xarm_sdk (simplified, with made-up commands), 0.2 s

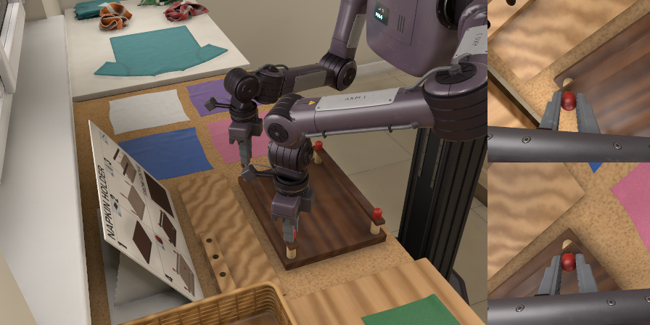R 467 -83 98, -1 0 -100, -57 -82 1, 19. L 468 217 97, 0 0 -100, -64 -77 0, 19. Base. Camera 763 900 814, -23 -78 -58, -95 32 -5
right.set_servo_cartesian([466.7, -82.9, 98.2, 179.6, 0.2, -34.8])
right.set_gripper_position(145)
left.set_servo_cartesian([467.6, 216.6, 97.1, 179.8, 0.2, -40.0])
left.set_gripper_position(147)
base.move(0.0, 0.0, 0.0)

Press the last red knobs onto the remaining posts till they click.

right.set_servo_cartesian([466.5, -82.7, 94.6, 179.6, 0.2, -34.8])
right.set_gripper_position(0)
left.set_servo_cartesian([467.4, 216.8, 93.1, 179.8, 0.2, -40.1])
left.set_gripper_position(1)
base.move(0.1, 0.0, 0.0)
